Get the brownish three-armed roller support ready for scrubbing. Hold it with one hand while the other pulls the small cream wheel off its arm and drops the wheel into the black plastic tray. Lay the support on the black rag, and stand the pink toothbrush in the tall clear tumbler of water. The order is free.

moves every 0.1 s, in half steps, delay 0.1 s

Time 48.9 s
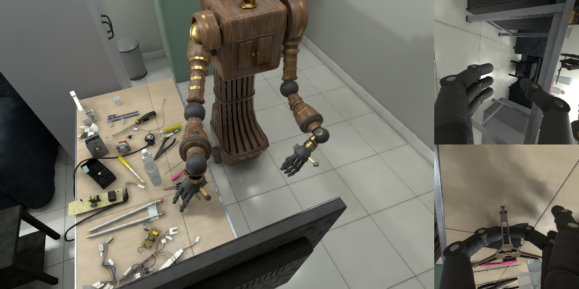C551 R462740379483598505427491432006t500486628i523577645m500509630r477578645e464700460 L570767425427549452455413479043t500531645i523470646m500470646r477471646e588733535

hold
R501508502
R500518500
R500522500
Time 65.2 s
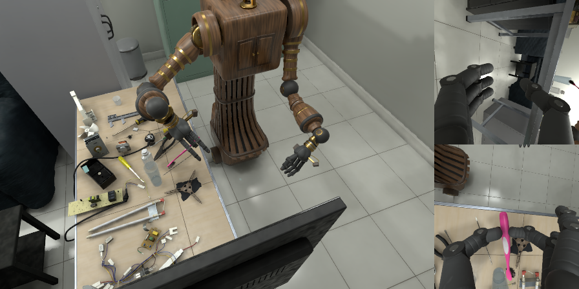C551 R466699417547588504545481413008t500484629i523582643m500510630r477582643e409688484 L570767425427549452455413479043t500531645i523470646m500470646r477471646e588733535

R478432478512516468500
R474436476513516469500
R471444474513516469500
R466450475513518469500
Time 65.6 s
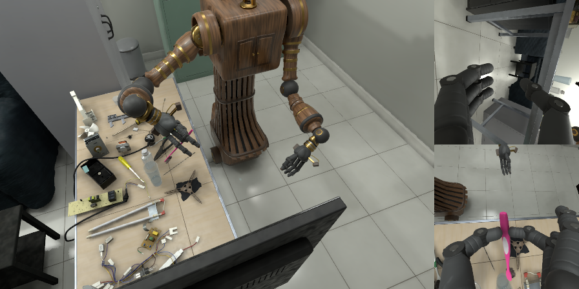C551 R460682411570571505526481405008t500484629i523582643m500510630r477582643e406680483 L570767425427549452455413479043t500531645i523470646m500470646r477471646e588733535

R461456473514518471500
R455462472514518471500
R451472470513518469500
R446482469513518469500
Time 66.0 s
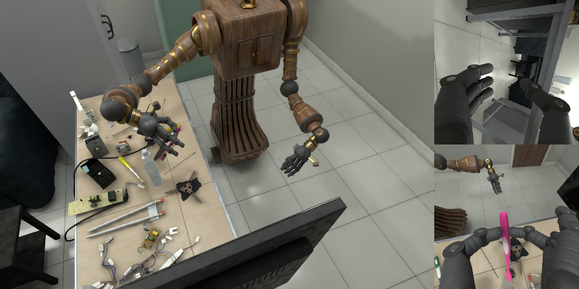C551 R453673406583556502511487401008t500484629i523582643m500510630r477582643e405677482 L570767425427549452455413479043t500531645i523470646m500470646r477471646e588733535

R438490469514518471500
R436498469515516473500
R438504469512516475500
R445510472510514479500
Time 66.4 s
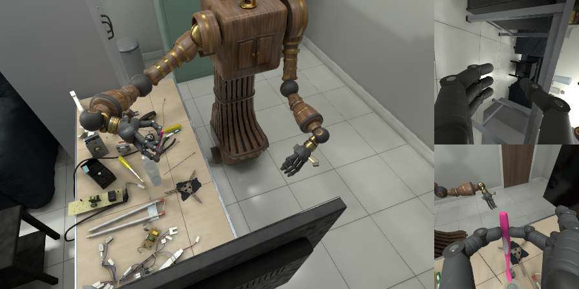C551 R438670398594533494494499400008t500484629i523582643m500510630r477582643e407676479 L570767425427549452455413479043t500531645i523470646m500470646r477471646e588733535

R455512480509510484500
R468510485507508488500
R486506493
hold
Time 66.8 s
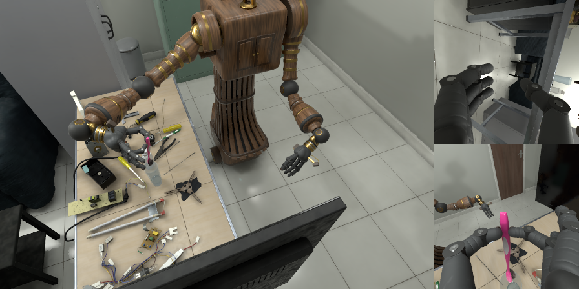C551 R429672393597522488487506401008t500484629i523582643m500510630r477582643e410675475 L570767425427549452455413479043t500531645i523470646m500470646r477471646e588733535

hold
R494514506499502498500
R489532512497502495500
R488546515495502496500
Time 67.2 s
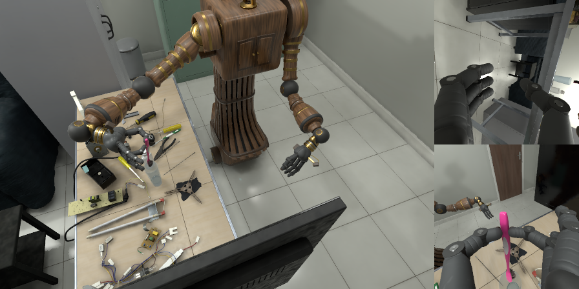C551 R428675394597522487486505401008t500484629i523582643m500510630r477582643e409677478 L570767425427549452455413479043t500531645i523470646m500470646r477471646e588733535

R492550513495502496500
R494556509497502495500
R496560505497502495500
R495564503498502497500
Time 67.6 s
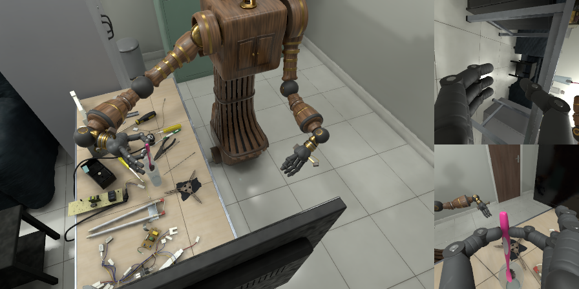C551 R426686396597518485485502401008t500484629i523582643m500510630r477582643e407681482 L570767425427549452455413479043t500531645i523470646m500470646r477471646e588733535

R496564505496502498500
R496560505496502498500
R496552505
R499538503499500498500
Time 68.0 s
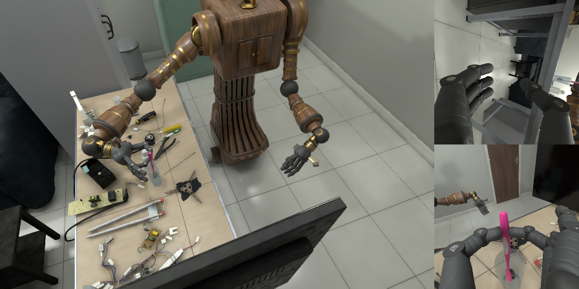C551 R425699397597515483483500401008t500484629i523582643m500510630r477582643e409685482 L570767425427549452455413479043t500531645i523470646m500470646r477471646e588733535

R501526502
R500520500
R500516500
R500508500
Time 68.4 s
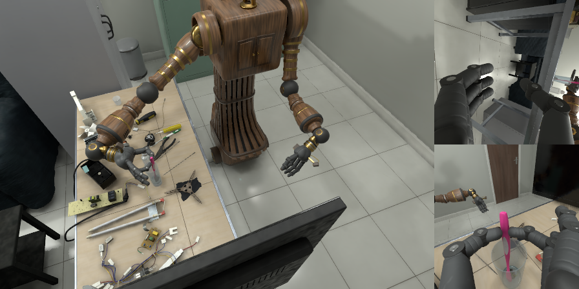C551 R425706397598514483483500401008t500484629i523582643m500510630r477582643e412687480 L570767425427549452455413479043t500531645i523470646m500470646r477471646e588733535

hold
hold
Rm500497499
Rt500501500m500499500
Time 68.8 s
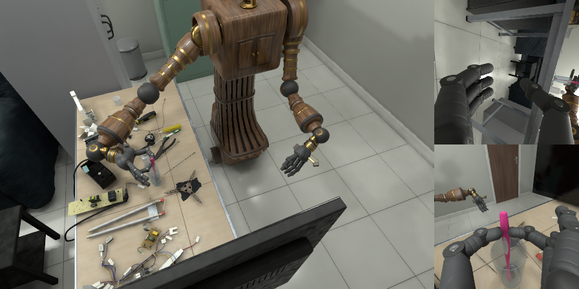C551 R425707397598514483483500401008t500485629i523582643m500510630r477582643e412687480 L570767425427549452455413479043t500531645i523470646m500470646r477471646e588733535

Rt500499500m500501500
Rt500497500m500502500
R501500502t500496500m500504500
Rt500489500i500510494m500513500r500510494
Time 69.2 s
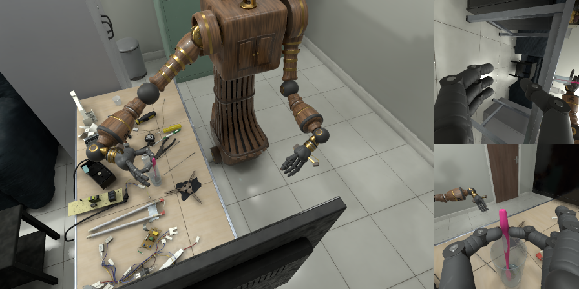C551 R425707397598514483483500401010t500483629i523582643m500511630r477582643e412687480 L570767425427549452455413479043t500531645i523470646m500470646r477471646e588733535

Rt500491500i500514492r500515491
Ri500515490r500516490
Rt500497500i500512491r500512492
Rt500499500i500505496r500507494
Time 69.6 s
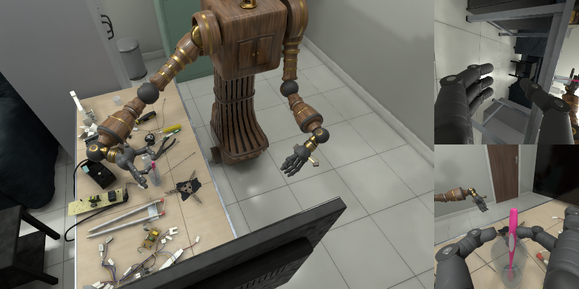C551 R425707397598514483483500401030t500475629i523596635m500523630r477597634e411687480 L570767425427549452455413479043t500531645i523470646m500470646r477471646e588733535

Ri500507493
Rr500503498
Ri500504496r500502498
Ri500504496r500504496
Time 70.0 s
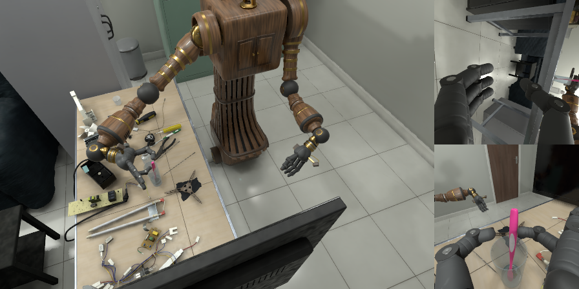C551 R425707397598514483483500401032t500474629i523599632m500523630r477600632e411687480 L570767425427549452455413479043t500531645i523470646m500470646r477471646e588733535

Ri500504496r500502498
hold
hold
hold
R498496501t500496500i500504496m500505501
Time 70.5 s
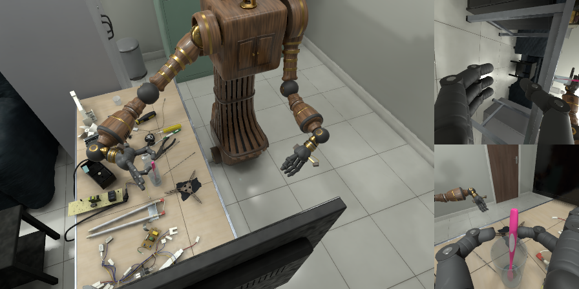C551 R425707397598514483483500401032t500474629i523599632m500523630r477602629e411687480 L570767425427549452455413479043t500531645i523470646m500470646r477471646e588733535

R493484500t500490503m500512506
R488468501t500489505
R483452504i500504496
R480442506
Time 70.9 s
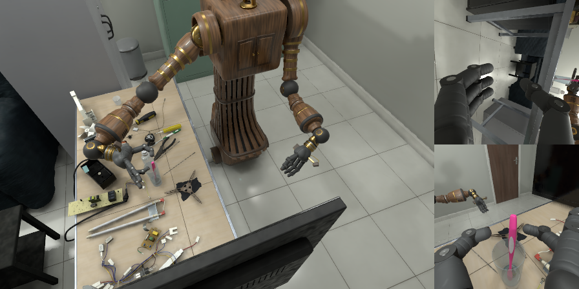C551 R423701397598514483483500401052t500465633i523599633m500534636r477602629e410685481 L570767425427549452455413479043t500531645i523470646m500470646r477471646e588733535

R477436506
R477436506i500504496m500501500
R479436504
R481442503
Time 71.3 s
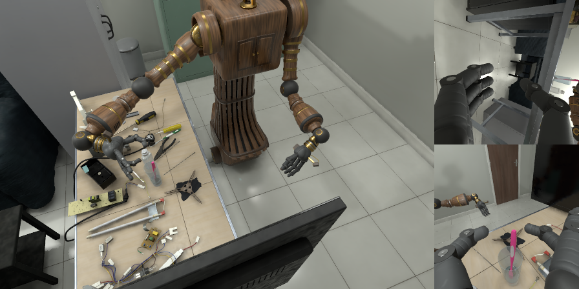C551 R418687399598514483483500401055t500463635i523598633m500535636r477602629e407678481 L570767425427549452455413479043t500531645i523470646m500470646r477471646e588733535

R485454503i500504496
R489470502
R494484502
hold
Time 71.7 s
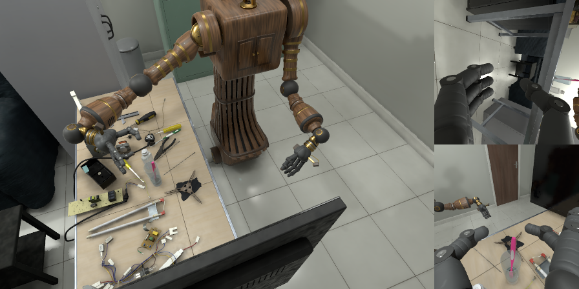C551 R415680399598514483483500401055t500463634i523598633m500536636r477602629e406675480 L570767425427549452455413479043t500531645i523470646m500470646r477471646e588733535

Ri500504496
hold
hold
hold
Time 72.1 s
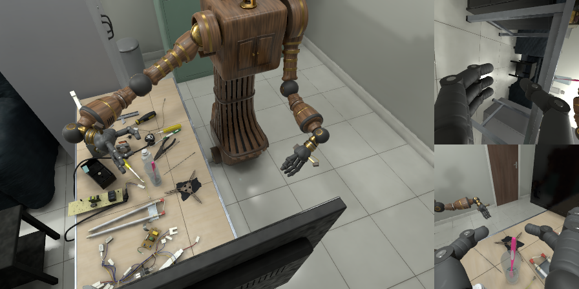C551 R415680399598514483483500401055t500463634i523598633m500536636r477602629e406675480 L570767425427549452455413479043t500531645i523470646m500470646r477471646e588733535

Ri500504496
hold
hold
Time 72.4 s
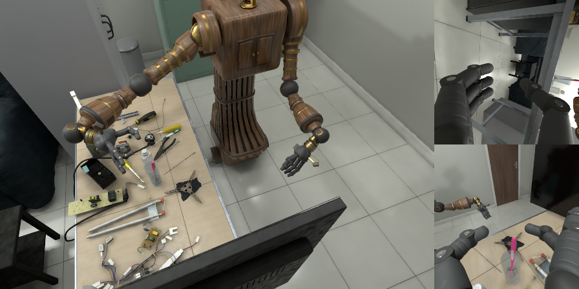C551 R415680399598514483483500401055t500463634i523598634m500536636r477602629e406675480 L570767425427549452455413479043t500531645i523470646m500470646r477471646e588733535

hold
Ri500504496
hold
hold
hold
hold
Ri500504497
hold
hold
Ri500504496
hold
Ri500504497
hold
hold
Ri500501499
done
